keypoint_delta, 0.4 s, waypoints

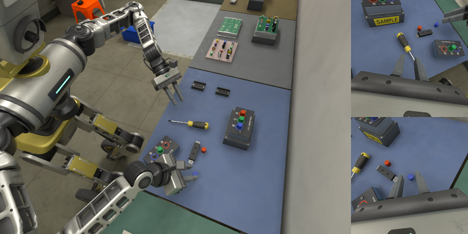R 25 625 217, 68 68 27, 36 0 -93, 31. L -16 586 503, 45 67 -59, -80 0 -60, 25. Base. Camera 1382, -4 81 58, 100 4 0

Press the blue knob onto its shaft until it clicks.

R514532507 L500500500 B500500500
